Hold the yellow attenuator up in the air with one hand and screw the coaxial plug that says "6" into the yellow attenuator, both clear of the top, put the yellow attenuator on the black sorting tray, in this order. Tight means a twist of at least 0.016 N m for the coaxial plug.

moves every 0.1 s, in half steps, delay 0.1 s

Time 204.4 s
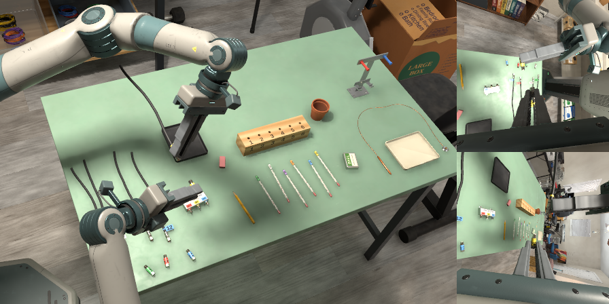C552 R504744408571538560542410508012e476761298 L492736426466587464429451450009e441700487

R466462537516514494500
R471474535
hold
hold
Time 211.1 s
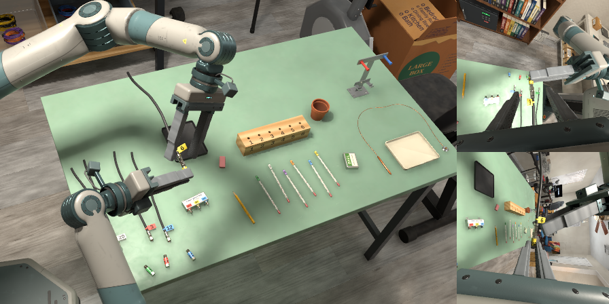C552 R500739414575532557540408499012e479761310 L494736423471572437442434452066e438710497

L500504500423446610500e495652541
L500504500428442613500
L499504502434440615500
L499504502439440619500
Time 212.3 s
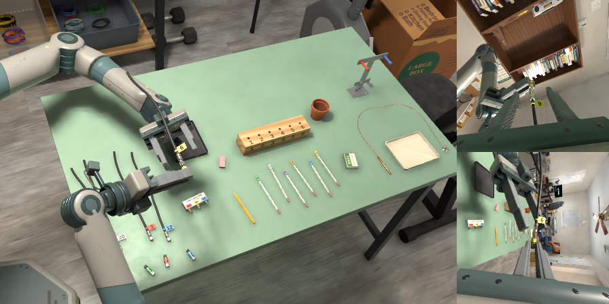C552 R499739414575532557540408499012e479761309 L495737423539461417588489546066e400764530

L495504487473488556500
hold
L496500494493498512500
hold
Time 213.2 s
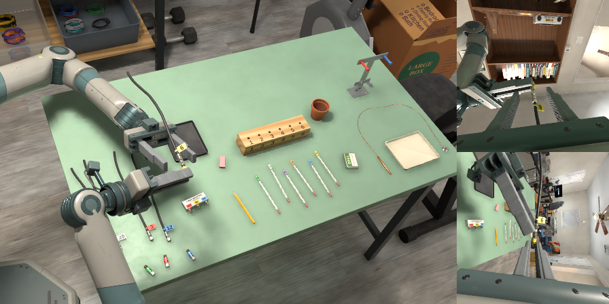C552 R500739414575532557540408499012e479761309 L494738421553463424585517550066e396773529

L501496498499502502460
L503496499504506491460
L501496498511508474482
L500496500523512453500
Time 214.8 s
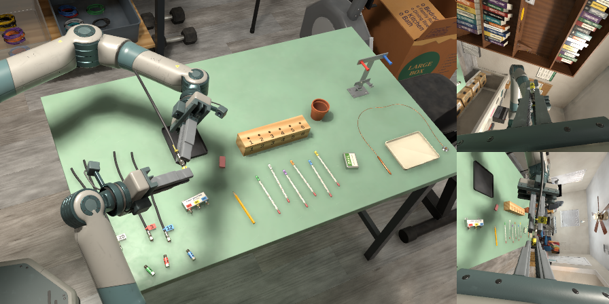C552 R500739414576532557539408498011e479761310 L496738422491498400540408499010e421744520

L499494497542520420500
L499494497542520420500
L499494497540518419500
L497494497540518419500
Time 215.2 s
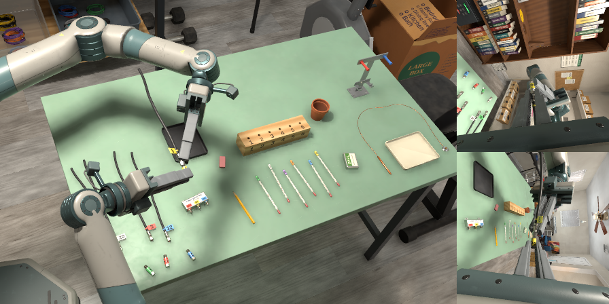C552 R500739414576532557540408498011e479761310 L496737422486529405491405472010e426730516

L497494497540520419500
L497494497542520420500e495432498
L497494497541520422500
L497496497541520422500
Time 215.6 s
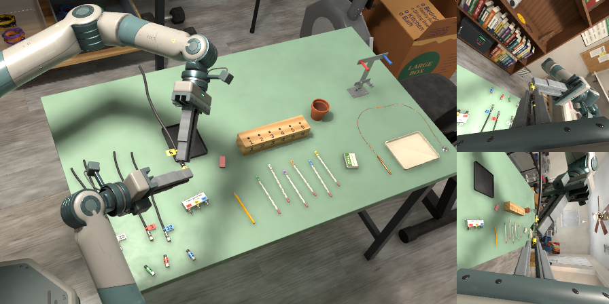C552 R500739414575532557540408499011e479761309 L496737421493551415454423457010e426723515

L496496498539520421500
L496496498540520419500
L496496498540520419500
L495496498540520419500
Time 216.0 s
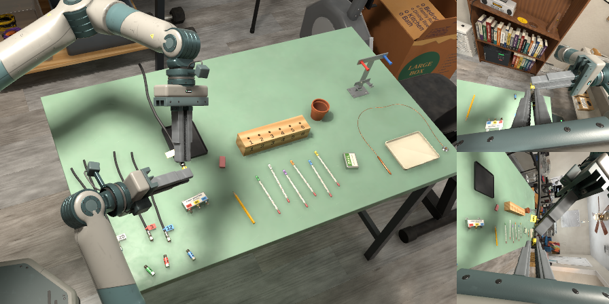C552 R500739414575532558540408499011e479761309 L496737421514570430420466450010e421712518

L495496496540520419500e465462520
L495496496541520422500
L495496496541520422500
L493496497541520422500
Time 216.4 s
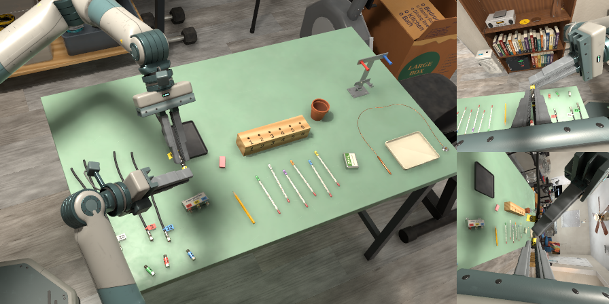C552 R500739414575532558540408499011e479761309 L495736421539573444411515457010e415706522

L495498498539520421500
L495498498540520419500
R498498499500500500500 L495498498542520420500
L495500498542522420500
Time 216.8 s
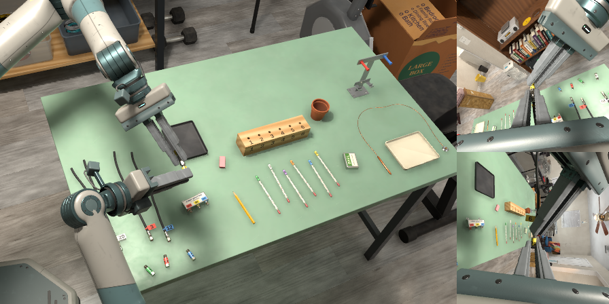C552 R499739414575533558540408500011e479761309 L495737421564562454424559474010e410706525

R499498497501502498500 L495498496541522422500
L495500496541522422500e494556519
L495498496540520424500
L495498498533516436500
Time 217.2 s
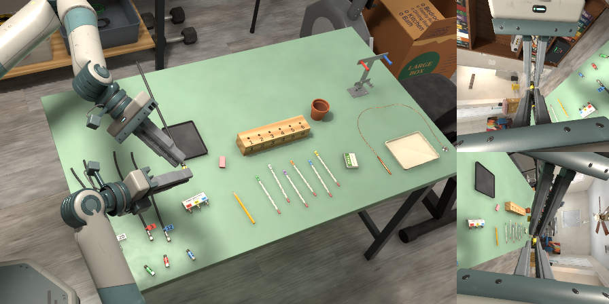C552 R499739414575533557540408500011e479760309 L495737421581540458455589498010e409714528

L495498498525512454540
L495496496514508473540
L495496496508504486540
L497498497502502495524
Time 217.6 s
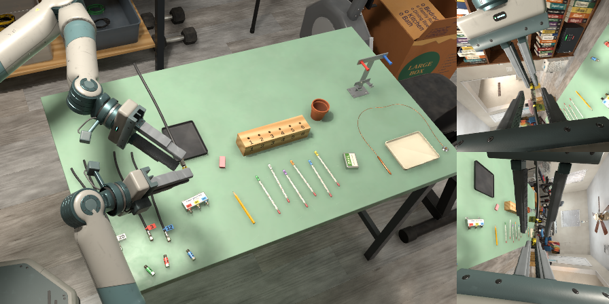C552 R500739414576532557539408499011e479761309 L494737421586527457474596510051e409720529

hold
hold
L498498499498500504500e498488499
L496496500490496522500
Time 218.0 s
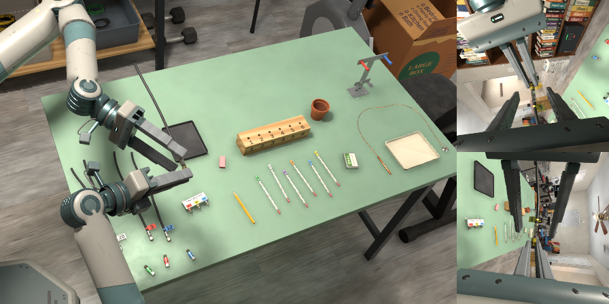C552 R500739414576532557539408499011e479761310 L494737421586527457475596510066e408720530

L495492502479490543500
L492492503466484566500
L492490503457480582500
L494488504453476593500
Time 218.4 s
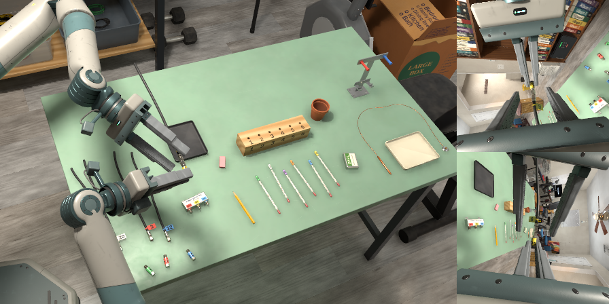C552 R500739414576532557539408499011e479761310 L494737422579544457449586494066e408711528

L497488501450476598500e521468477
L498490499448476604500
R498498499 L499494497443476608500
L501494498441474614500
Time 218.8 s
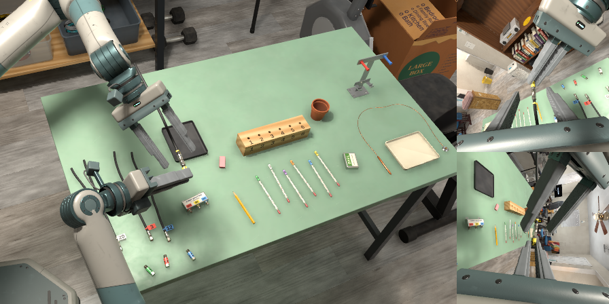C552 R500739414576532557539408499011e479761310 L494735422554568450416542466066e411707524

L501494498440472616500
L501494498440472616500
L501496498438472615500
L502500501438472615500
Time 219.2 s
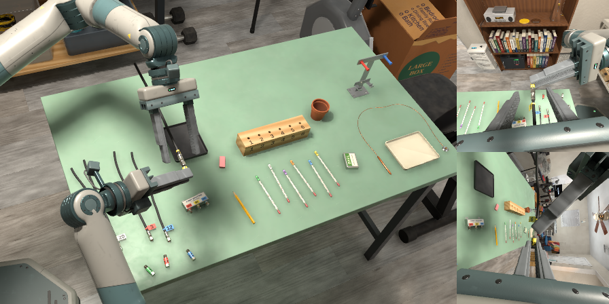C552 R500739414576532557539408499011e479761310 L495735423517571432418472450066e420712519

L502502501438472615500e545570472
L502502501438472615500
L502504501440472616500
L500504500440472616500
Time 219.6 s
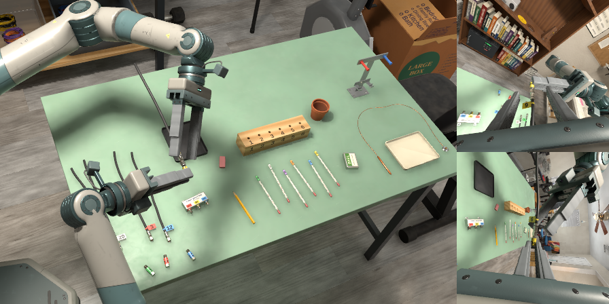C552 R500739414576532557540408499011e479761310 L496736423491547412462417460066e425723516

L499506502440472616500
L499506502438472617500
L497506501438472617500e464606528
L496506498438472617500
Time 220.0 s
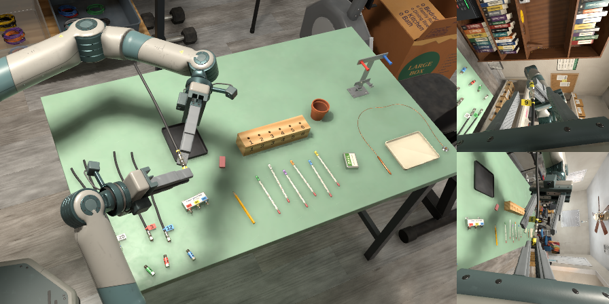C552 R500739414576532557540408499011e479761310 L496737423488508401525404490066e423740518

L493504495440472616500
L495504491443474608500
L496502489454478589500
L497500488467484564500
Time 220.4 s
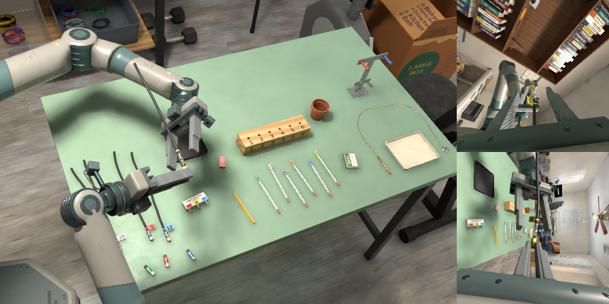C552 R499739414576532557539408499011e479761310 L496738423506478403570431520066e416750523

L498500490481492538500
hold
hold
hold
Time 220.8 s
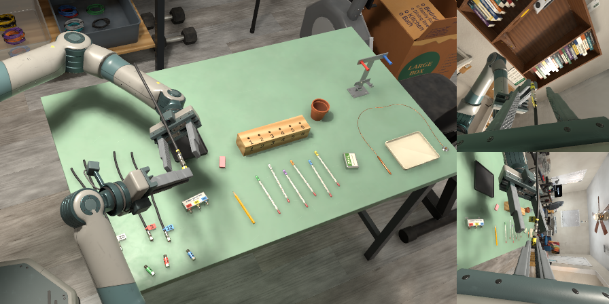C552 R500739414576532557539408499011e479761310 L496738422516469406582451530066e410757526

hold
L499498497496502505460
L499498497495506507460
L499498497500508496460
L499498497510510478483
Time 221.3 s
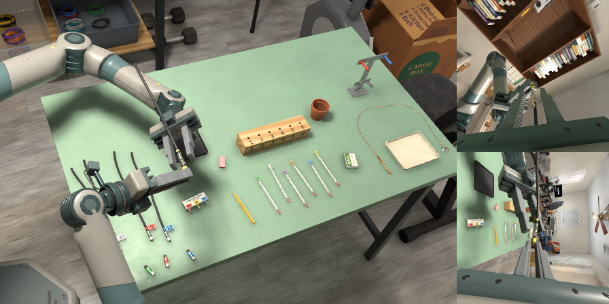C552 R499739414576532557539408499011e479761310 L496738421516468407583453530025e410757526

L501496498520512454500e544466476
L499496497527516438500
L499496497534518428500
R496498498501498503500 L499496497536518424500
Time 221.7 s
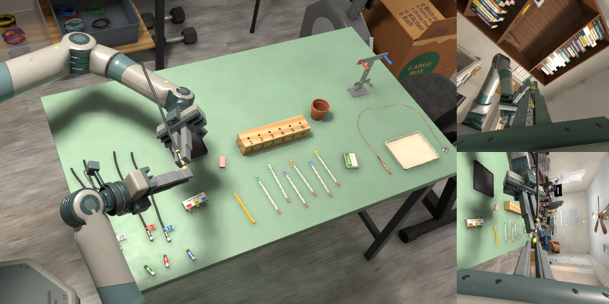C552 R500739414576531557539408499011e479761310 L496738422502475403572433519010e418751521

R496498498 L499496497537518422500
R496498498499498502500 L499496497537518422500
L499494497537518422500
L499494497537518422500
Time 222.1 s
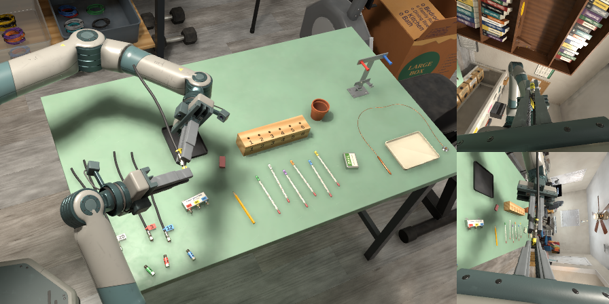C552 R499739414576532557540408498011e479761310 L496738422488495401543410500010e424745517

L499494497535518421500
L499494497535518421500
R498498499 L499494497535518421500e514434484
L499494497537516422500
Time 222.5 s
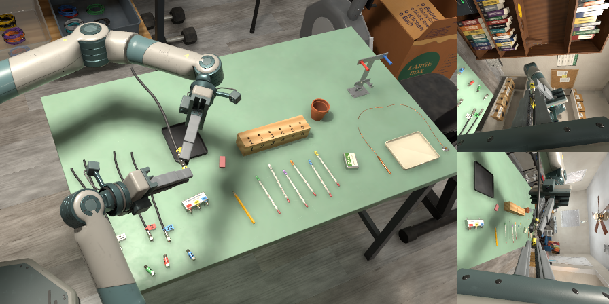C552 R499739414575532557540408499011e479761310 L496737421482524405496403476010e429732513

L497494497537516422500
L497494497537518422500
L497496497535518421500
L497496497535518421500
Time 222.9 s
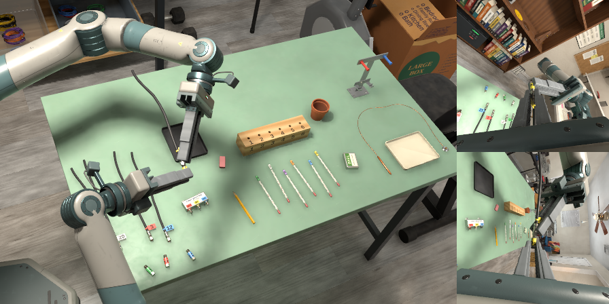C552 R500739414575532558540408499011e479761310 L496737421489549414454420460010e428722514

L497496497535518421500
L495494496537518420500e474456519
L495496496537518422500
L495496496537518422500
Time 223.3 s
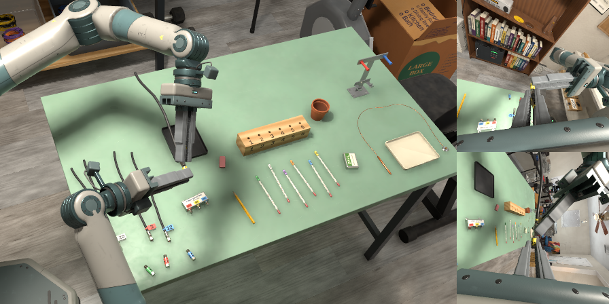C552 R500739414575532558540408499011e479761309 L496737421507567426423456453010e423715517

L495496496535520421500e465470526
L495496496535520421500
L495496498535520421500
L495496498537520422500
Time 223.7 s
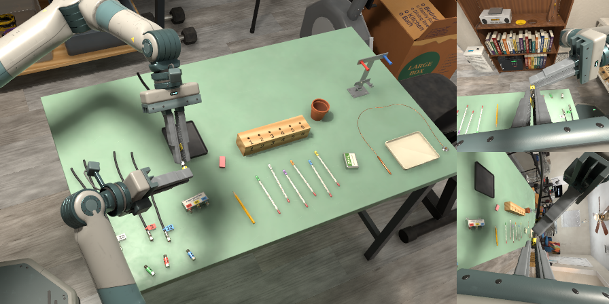C552 R500739414575532558540408499011e479761309 L496737421531573439409502458010e417710521

L495498498536520424500
L495498496536520424500
L495498496536520424500
L495498496535520421500
